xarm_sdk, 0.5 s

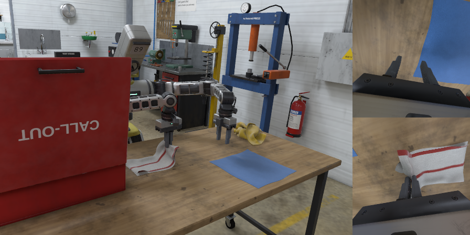R 470 17 88, 0 4 -100, 1 -100 -4, 5. L 521 302 81, 1 0 -100, 100 1 1, 51. Base. Camera 1470 -650 573, -78 55 -28, 56 83 5
right.set_servo_cartesian([470.0, 16.9, 88.2, -177.9, -0.2, 0.7])
right.set_gripper_position(40)
left.set_servo_cartesian([521.3, 302.3, 81.1, 179.7, 0.0, 90.8])
left.set_gripper_position(392)
base.move(0.0, 0.0, 0.0)

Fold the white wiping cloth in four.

right.set_servo_cartesian([463.5, -50.1, 98.3, -174.8, 0.0, 0.7])
right.set_gripper_position(24)
